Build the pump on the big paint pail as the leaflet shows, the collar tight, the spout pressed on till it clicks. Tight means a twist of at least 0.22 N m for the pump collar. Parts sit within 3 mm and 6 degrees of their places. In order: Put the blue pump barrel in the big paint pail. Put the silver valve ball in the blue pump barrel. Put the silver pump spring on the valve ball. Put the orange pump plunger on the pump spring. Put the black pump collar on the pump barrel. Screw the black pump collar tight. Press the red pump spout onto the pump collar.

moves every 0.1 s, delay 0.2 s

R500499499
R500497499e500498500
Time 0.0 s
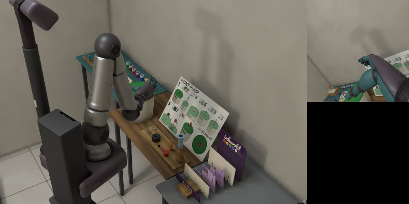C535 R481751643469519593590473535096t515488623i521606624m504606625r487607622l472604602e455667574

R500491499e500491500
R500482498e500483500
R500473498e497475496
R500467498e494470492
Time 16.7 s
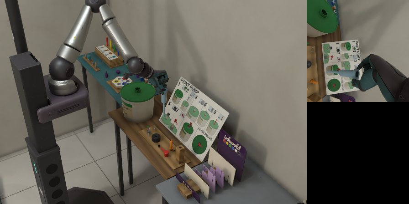C535 R508771662551584482534500594018t515524624i515568625m507545562r490543556l478542551e428666686

R464487559500482501500e460482495
R464487559500482500500e462484493
R465488559501482500500e465487493
R465489559501482500500e469489493
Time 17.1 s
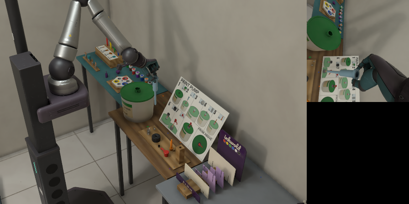C535 R496766685553585493513500599018t515524624i515568625m507545562r490543556l478542551e410658685

R465491560501482500500e472492494
R465493560500483500500e476494497
R465496559500484500500e478497500
R467500554500487500500e482501504
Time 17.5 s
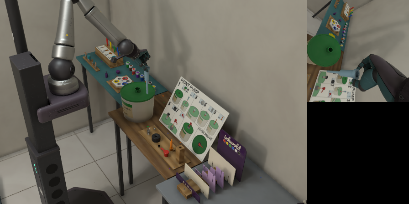C535 R486763702553585503495500600018t515524624i515568625m507545562r490543556l478542551e402655684

R472506547501490500500e486506509
R479511534e491509513
R488514519
R495512507
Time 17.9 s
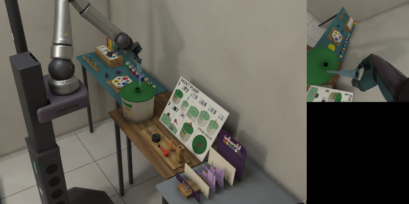C535 R475764723552585511478500598018t515524624i515568625m507545562r490543556l478542551e395656686

hold
hold
hold
hold
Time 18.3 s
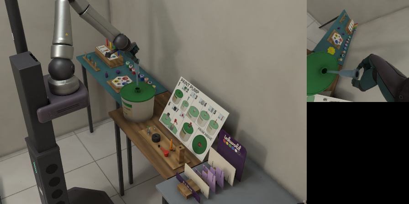C535 R473767727552585513477500597018t515524624i515568625m507545562r490543556l478542551e395658689

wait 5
R500499498
hold
hold
R501505498500500501500
R501512498
R502523498499500502500
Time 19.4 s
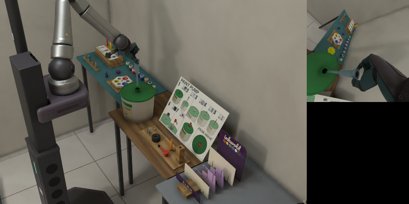C535 R473768727552585513477500597018t515524624i515568625m507545562r490543556l478542551e396658689

R501533498
R500543498
R500550498e516541537
R500549498e515543535
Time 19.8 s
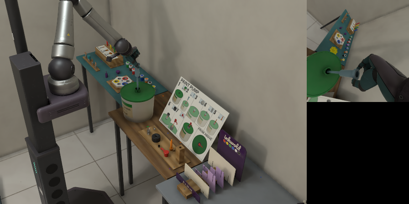C535 R473777727550586512477500597018t515524624i515568625m507545562r490543556l478542551e400665696

R500544498
R500534498
R499526498
R499521498
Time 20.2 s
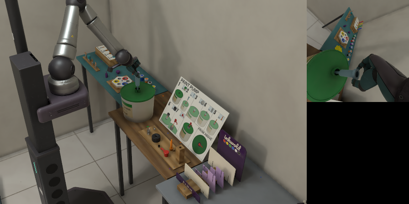C535 R473791727550586512477500597018t515524624i515568625m507545562r490543556l478542551e403675705

R499522498
R500528499
R500534499
R500534499e509534515
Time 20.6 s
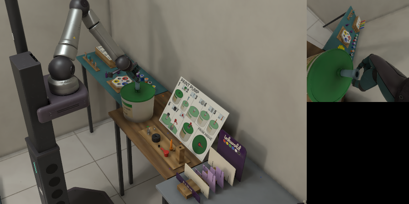C535 R473799727550586512477500597018t515524624i515568625m507545562r490543556l478542551e406682709

R500529498
R499521498
R499514498
hold
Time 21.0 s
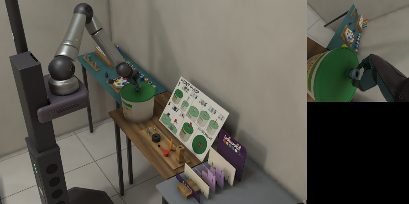C535 R473810727550586512477500597018t515524624i515568625m507545562r490543556l478542551e409692714

R500503499
hold
hold
R500500498
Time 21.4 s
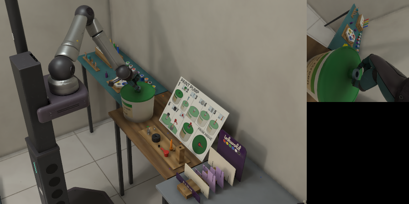C535 R473812727550586512477500597018t515524624i515568625m507545562r490543556l478542551e410695715

Rt500512498i502491498m500500501
Rt500497502i500508502m500499503r500499501
Rt500480502i499522501m500499506r500499502l501499502
Rt500471500i499534498m500500506r500499505l501499503
Rt501470497i501527497m500500506r500499506l501497506
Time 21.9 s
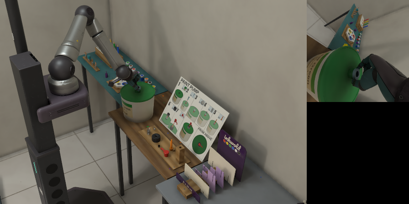C535 R473812726550586512477500597021t514523625i515573627m507544565r490542556l478542551e410695715

Rt501481497i502514497m500500506r500499504l500498506
Ri501504499
Rt500497499r500500502l500500503
Rt500501500i500499500r500499504
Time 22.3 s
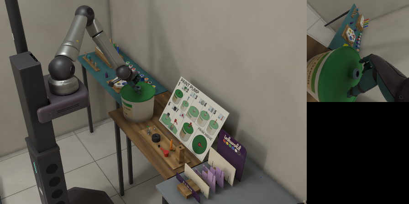C535 R473813726550586512477500597069t515489623i515603624m507544573r490541562l478539558e410696715

R500496499t500512501i500488501
R499491499t500516500i500487501
R500480498t500514496i500487494
R500467498t500511490i500487486
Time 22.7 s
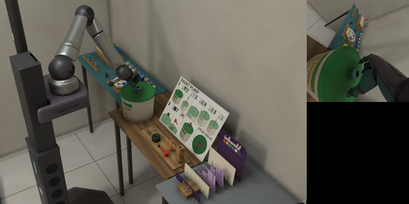C535 R473812727550586512477500597059t516496624i515596625m507544574r490540566l478539560e410695715

R502452496500499502500t500512484i501488484e492458480
R503441494499498505500t500511487i501490489e492447471
R506434491499497507500t501513492i501490496e495443463
R510432486498497508500t501510497i501490499e498444458
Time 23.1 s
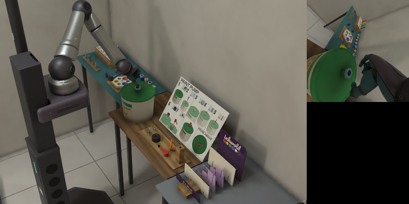C535 R473801726549586512476500597032t516514611i516578610m507544574r490540566l478539560e408687711

R515437477498497509500t501509499i501495500e504453459
R521446468498497509500t500503500e511466465
R526467458497497509500t499497500i500498499m500500499r500500499l501501499e524485478
R531491452497497509500t500498500i500497500m499500500r500501500l501500500e539504491
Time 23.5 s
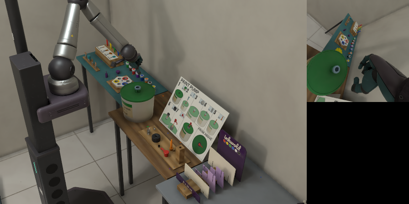C535 R477778720540591512472499596015t517526607i517569608m507544574r490540566l478539560e408666696

R532516451497497509500t501502500e552522501
R530536454497496509500t501504500m500500501
R526548459497496509500t500502499i500497499
R523556464498496509500t500505498i501494497m500500498r500500497l500500498
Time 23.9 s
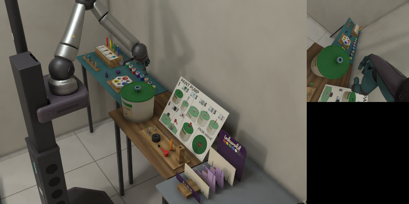C535 R486778707531594511470499595014t517526607i517566608m506544574r490541566l479539560e417667694

R520560468498497509500t500501499i500498499m500499500r500499500l500500499
R517563472497497509500t500500501i499502501m500500501
R515565476497497509500r500500501l500500501e547560497
R513566480497496509500i500502501e542561495
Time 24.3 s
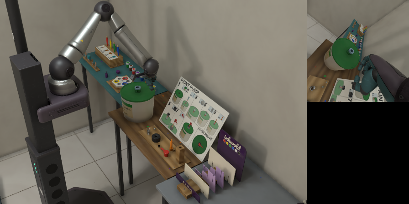C535 R493796696521597509465499594009t517529605i518563606m506543573r490540565l479539559e437682695

R511567483497496509500i500501500e538564493
R509568486497496509500
R507569488497497508500
R506570491497497508500
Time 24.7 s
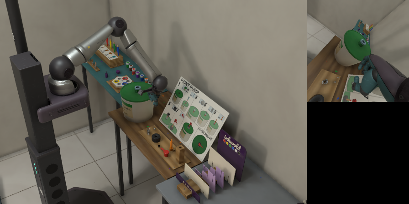C535 R497818689510599506462498592011t517528607i518566608m506544574r490540566l479539560e452702693

R504565493497497506500
R502559496498498504500
R501546497499499502500
R500533499
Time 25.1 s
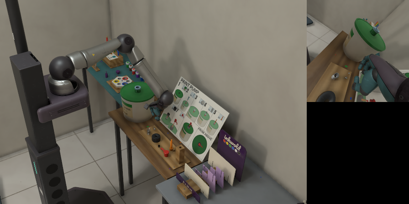C535 R499841686501600502458498591012t517528607i518566608m506544574r490540566l479539560e461723689

R500520499
hold
hold
hold
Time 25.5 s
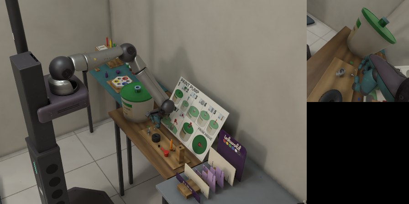C535 R499852686499600502458498591012t517528607i518566608m506544574r490540566l479539560e463734686

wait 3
R499503499
R498508500
R497514500
R498518500
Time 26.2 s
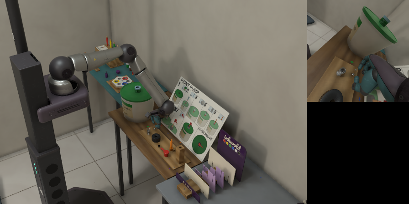C535 R499852686499600502458498591012t517528607i518566608m506544574r490540566l479539560e463735685

R498517499
R499514499
R499509500500500500500
R499507500
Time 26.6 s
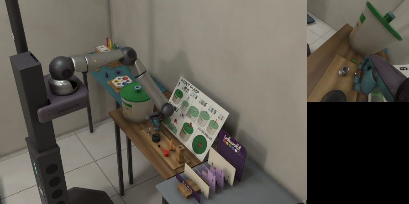C535 R499857686499600502458498591012t517528607i518566608m506544574r490540566l479539560e463739684

hold
hold
hold
hold
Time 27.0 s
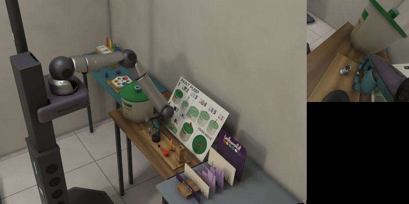C535 R499860686499600502458498591011t517528606i518566608m506544574r490540566l479539560e464741684

hold
Rt500505500i500495500
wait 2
Ri500495500
hold
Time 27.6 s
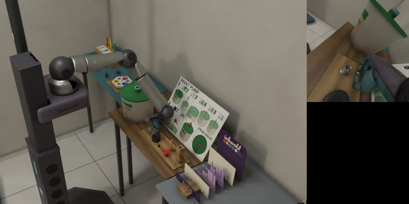C535 R499860686499600502458498591006t517532606i518562607m506544574r490540566l479539560e464741684

Rt500502500i500496500
Rt500503500i500496500
Rt500499500i500499500
Rt501501499i501498499m500500498r500500498l500501498
